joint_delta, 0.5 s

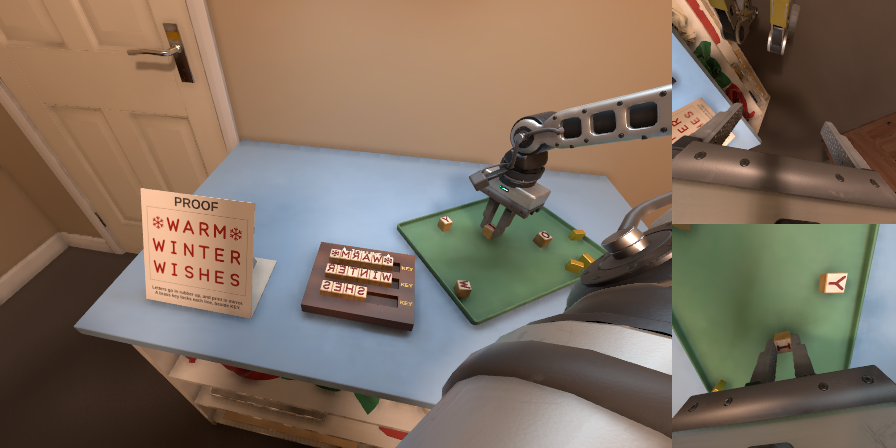R joints 21 104 -57 91 -74 56 -96, 269 -589 40, 0 0 -100, 99 -13 0, 21. L joints -21 132 46 133 -49 76 -118, 283 189 277, 0 0 -100, 0 100 0, 110. Torso joints 355. Base. Head -37 43. Camera 106 -50 474, 58 -44 -68, -61 -79 0

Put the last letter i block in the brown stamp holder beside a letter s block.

R513558536601494529621491 B500500500
